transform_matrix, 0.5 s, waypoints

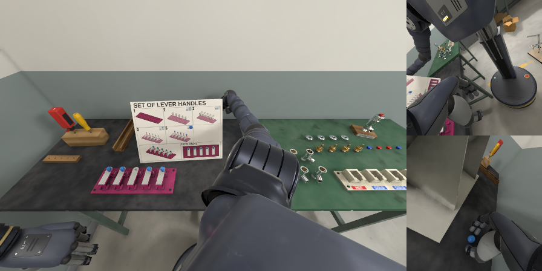R 384 -678 895, 0 0 -100, 87 50 0, 32, tips 16 24 124, 24 70 125, 7 70 125, -9 40 65, -21 39 59. L 373 61 1019, 0 1 -100, 81 59 1, 31, tips 15 -24 124, 24 -69 125, 6 -70 125, -10 -40 66, -21 -39 59. Base. Head -60 45. Camera 91 -71 1470, 35 -62 -71, -87 -49 0
right matrix: -0.497 0.868 -0.003 0.384 0.868 0.497 0.000 -0.678 0.002 -0.003 -1.000 0.895; gripper: 0.032; thumb: 0.016 0.024 0.124; index: 0.024 0.070 0.125; middle: 0.007 0.070 0.125; ring: -0.009 0.040 0.065; little: -0.021 0.039 0.059
left matrix: -0.592 0.806 0.004 0.373 0.806 0.592 0.006 0.061 0.003 0.006 -1.000 1.019; gripper: 0.031; thumb: 0.015 -0.024 0.124; index: 0.024 -0.069 0.125; middle: 0.006 -0.070 0.125; ring: -0.010 -0.040 0.066; little: -0.021 -0.039 0.059
base: 0.000 0.000 0.000
head: -1.054 0.784

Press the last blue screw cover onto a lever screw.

right matrix: -0.497 0.868 -0.002 0.384 0.868 0.497 -0.001 -0.678 0.000 -0.002 -1.000 0.895; gripper: 0.020; thumb: 0.015 0.030 0.124; index: 0.024 0.063 0.125; middle: 0.007 0.064 0.125
left matrix: -0.592 0.806 0.004 0.373 0.806 0.592 0.006 0.062 0.003 0.006 -1.000 1.019; index: 0.024 -0.070 0.125; middle: 0.007 -0.070 0.125
